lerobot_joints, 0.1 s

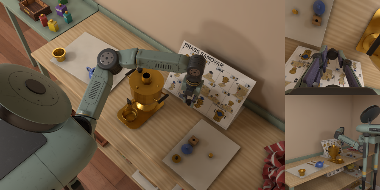R joints -28 113 84 89 67 95 -81, 725 -183 212, 1 -1 -100, -31 95 -1, 25. Torso joints 603. Base. Camera 30 -544 1311, 42 40 -81, 68 -73 -1
{"j1.pos": -27.9, "j2.pos": 113.2, "j3.pos": 84.1, "j4.pos": 88.8, "j5.pos": 67.2, "j6.pos": 95.4, "j7.pos": -81.2, "grip.pos": 21, "t1.pos": 603.3, "forward.pos": 0.0, "left.pos": 0.0, "turn_left.pos": 0.0}

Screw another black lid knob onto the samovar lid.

{"j1.pos": -34.0, "j2.pos": 114.5, "j3.pos": 81.2, "j4.pos": 90.8, "j5.pos": 64.9, "j6.pos": 97.5, "j7.pos": -87.6, "grip.pos": 0, "t1.pos": 603.2, "forward.pos": 0.0, "left.pos": 0.1, "turn_left.pos": 0.0}
